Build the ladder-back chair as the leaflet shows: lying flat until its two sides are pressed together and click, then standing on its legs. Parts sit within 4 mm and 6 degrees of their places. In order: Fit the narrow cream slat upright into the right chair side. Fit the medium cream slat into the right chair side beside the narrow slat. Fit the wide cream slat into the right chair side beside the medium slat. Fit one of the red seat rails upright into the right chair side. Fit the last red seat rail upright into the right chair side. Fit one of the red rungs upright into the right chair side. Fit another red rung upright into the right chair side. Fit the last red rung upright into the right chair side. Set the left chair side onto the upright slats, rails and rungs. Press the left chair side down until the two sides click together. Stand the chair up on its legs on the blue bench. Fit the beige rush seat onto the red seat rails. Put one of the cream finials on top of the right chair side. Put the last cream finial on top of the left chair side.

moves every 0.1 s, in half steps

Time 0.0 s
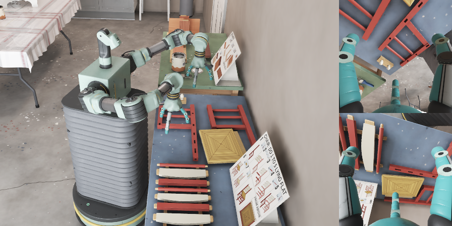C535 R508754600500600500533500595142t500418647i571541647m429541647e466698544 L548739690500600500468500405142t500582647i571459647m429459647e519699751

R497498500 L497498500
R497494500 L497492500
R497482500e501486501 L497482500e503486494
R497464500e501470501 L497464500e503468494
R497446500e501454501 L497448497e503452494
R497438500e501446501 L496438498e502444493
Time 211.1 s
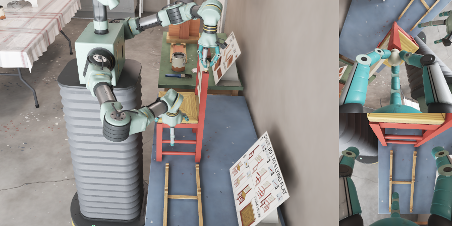C535 R507735564503589545587520455142t500418646i571541646m430541647e455678488 L545669597499600500462500407020t500516646i517490646m484491646e512631656

L496500507500500497500
L496502510500500494500
L494504511500500494500
L494506508502500496500
L494508506
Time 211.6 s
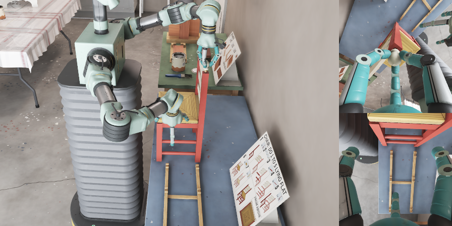C535 R507735564503589545587520455142t500418646i571541646m430541647e455678488 L545670598502600500462501407020t500516646i517490646m484491646e513632659

L497510503
L497510503
L497512503
L496512504
L496510504
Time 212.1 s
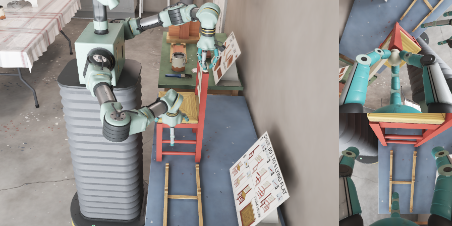C535 R507735564503589545587520455142t500418646i571541646m430541647e455678488 L545673598502600501462502407020t500517646i517490646m484491646e514633659

L496510504
L496510504
hold
hold
L497498503
hold
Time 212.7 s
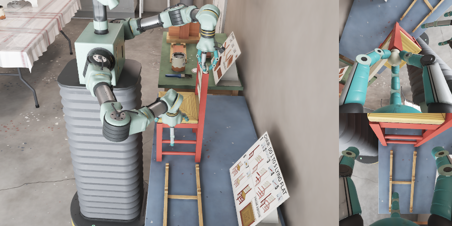C535 R507735564503589545587520455142t500418646i571541646m430541647e455678488 L545675598502600501462502407020t500516646i517490646m484491646e515635660

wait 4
Lt500478488i470518477m529516480
Lt500491496i487508493m512507494
Lt500501500i501500500m499500500
Lt500502500i501499500m498499500
Lt500503500i502499500m498499500
Lt500503500i503498500m497498500
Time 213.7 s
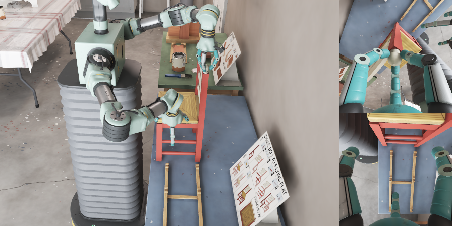C535 R507735564503589545587520455142t500418646i571541646m430541647e455678488 L545675598502600501462502407026t500520646i519489647m482489646e514634659

Lt500511500i508495500m491495500
Lm492496500
Lt500507500i504497500m495497500
hold
L496494504
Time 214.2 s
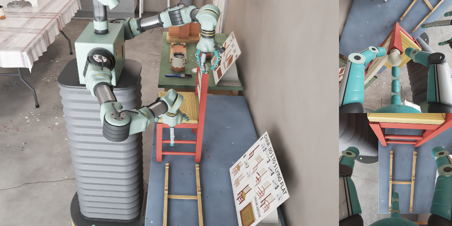C535 R507735564503589545587520455142t500418646i571541646m430541647e455678488 L545675598502600501462502407044t500530646i526485647m474485646e515635659

L496472504
L497448506
L495432513
L494432528
L488454569
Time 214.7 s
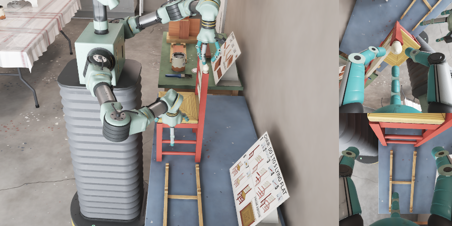C535 R507735564503589545587520455142t500418646i571541646m430541647e455678488 L544664600502600501462502407044t500530646i526485647m474485646e511628659

L486476613
L484496645499500501500e522508648
L483500657e513516650
L482502655
L479502652
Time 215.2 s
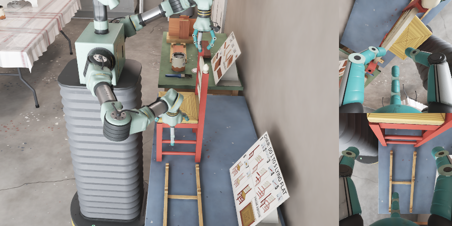C535 R507735564503589545587520455142t500418646i571541646m430541647e455678488 L542663631502600500462501407045t500530646i526485647m474485646e514628689

L479500649500500503500
L478500651
L480500654
L482502655e452514620
L483502654
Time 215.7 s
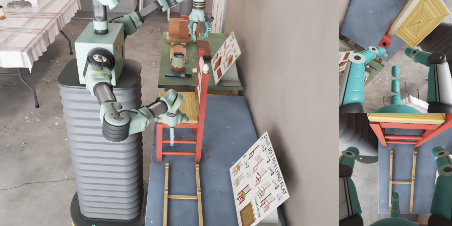C535 R507735564503589545587520455142t500418646i571541646m430541647e455678488 L539663665501600500462500407045t500530646i526485647m474485646e506629719

L482504652500498503500
L482516641
L483536630
L484566609
L486594593
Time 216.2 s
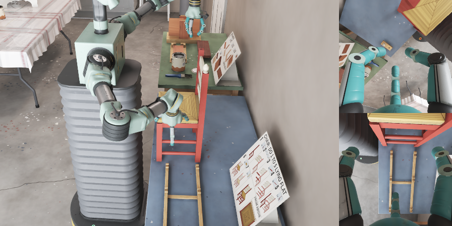C535 R507735564503589545587520455142t500418646i571541646m430541647e455678488 L536672693500600499463499407045t500530646i526485647m474485646e493635742

L488616580
L490628573
L488632569
L487632568e463588546
L487632568e459582541
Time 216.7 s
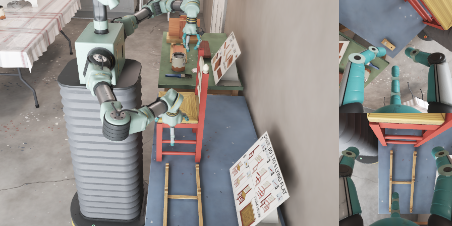C535 R507735564503589545587520455142t500418646i571541646m430541647e455678488 L535700709500600500463500407045t500530646i526485647m474485646e484653756

L487632568
L487634568
L487632568
L490632568
L490632568
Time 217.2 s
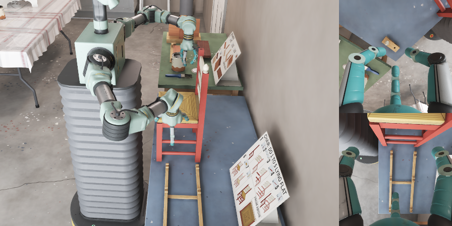C535 R507735564503589545587520455142t500418646i571541646m430541647e455678488 L533730725500600500463500407045t500530646i526485647m474485646e475667763

L490632568
L487632568
L487632568
L487630568
L488626563
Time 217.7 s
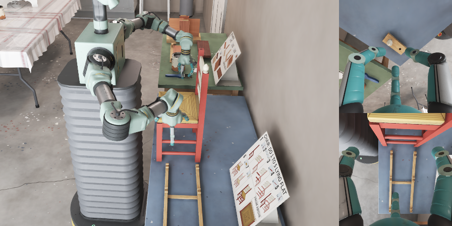C535 R507735564503589545587520455142t500418646i571541646m430541647e455678488 L531760740500600500463499407045t500530646i526485647m474485646e469677765

L490618556
L492608544
L493596534
L495588527
L495580521
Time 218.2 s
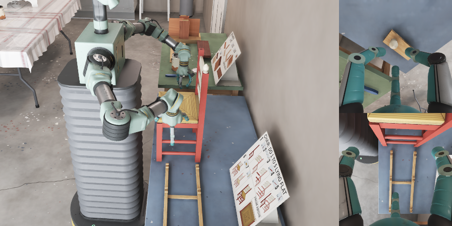C535 R507735564503589545587520455142t500418646i571541646m430541647e455678488 L530784749500600499463499407045t500530646i526485647m474485646e471686762

L495556515
hold
L497504503
L499498499
hold
L499500499
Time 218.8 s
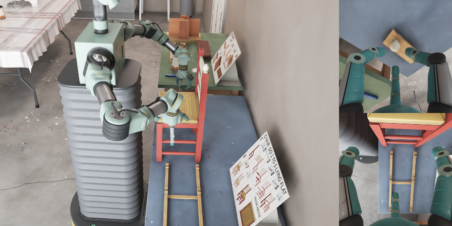C535 R507735564503589545587520455142t500418646i571541646m430541647e455678488 L530789750500600500463500407045t500530646i526485647m474485646e472690761

L499520499
L500542497500502500500
L499554496
L500550497
L499544499
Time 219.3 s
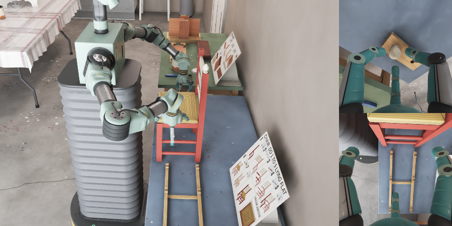C535 R507735564503589545587520455142t500418646i571541646m430541647e455678488 L530799750500600500462500407045t500530646i526485647m474485646e475695758

L497538500
L497526500
L497512500
hold
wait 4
L501496499
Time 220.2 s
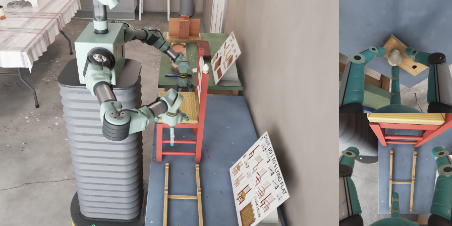C535 R507735564503589545587520455142t500418646i571541646m430541647e455678488 L530803750500600500462500407045t500530646i526485647m474485646e476699755

hold
hold
L499496499
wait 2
Lt500493500i493505499m506504500
Lt500488500i489507499m510506500
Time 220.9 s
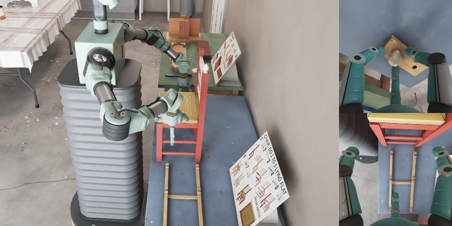C535 R507735564503589545587520455142t500418646i571541646m430541647e455678488 L531803750500600500462500407042t500529647i525485647m475485647e476699755

Lt500488500i489507500m510506500
Lt500498499i497502499m503502499
Lt500490495i486508492m514508492
Lt500479488i473515481m527516481
Lt500471483i466519473m534519473
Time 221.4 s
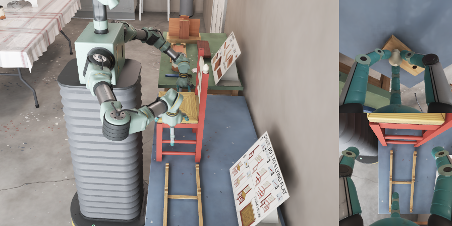C535 R507735564503589545587520455142t500418646i571541646m430541647e455678488 L531803750500600500462500407022t500519645i516491645m483491645e476699755

Li467518474m533519474
Lt500473484m533519475
Lt500474484
hold
hold
L497478500
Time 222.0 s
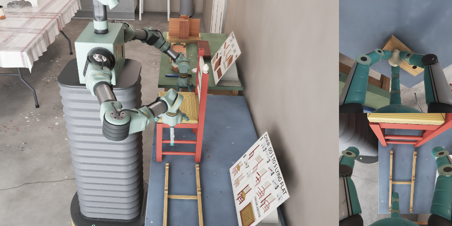C535 R507735564503589545587520455142t500418646i571541646m430541647e455678488 L531803750500600500462500407021t500517645i516491645m483490645e476699755

L499458499
L499436496
L499424490
L499406484
L502390479
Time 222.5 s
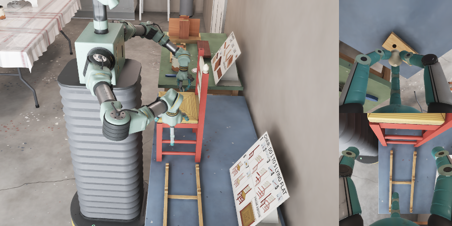C535 R507735564503589545587520455142t500418646i571541646m430541647e455678488 L531788748500600500462500407021t500517645i516491645m483490645e473691760

L502380470
L504376460
L503374451e500446511
L504374444
L504372441
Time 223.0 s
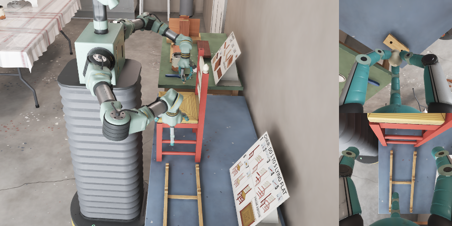C535 R507735564503589545587520455142t500418646i571541646m430541647e455678488 L532761738501600500462500408021t500517645i516491645m483490645e470679764

L506372439
L507372438
L507372438
L507372438
L506372439
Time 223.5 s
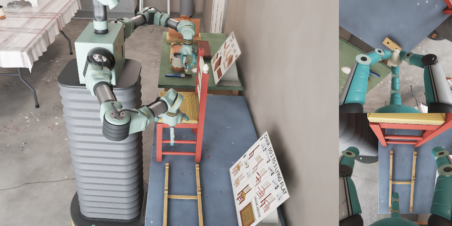C535 R507735564503589545587520455142t500418646i571541646m430541647e455678488 L533733725501600500462500407021t500517645i516491645m483490645e473670764

L506372439
L504372438
L504370438
L504370438
L506372439501500501500
